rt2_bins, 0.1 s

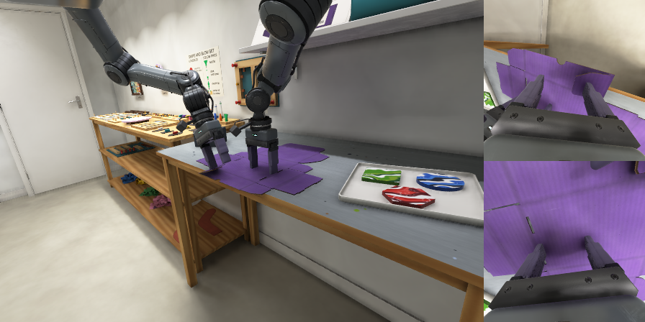R 409 -76 815, 0 0 -100, 1 100 0, 76. L 303 11 845, -1 -41 -91, 1 91 -41, 76. Base. Camera -108 -612 1083, 60 74 -31, 76 -65 -9

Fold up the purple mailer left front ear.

0 128 128 128 128 128 128 48 128 135 137 129 128 128 48 128 128 128
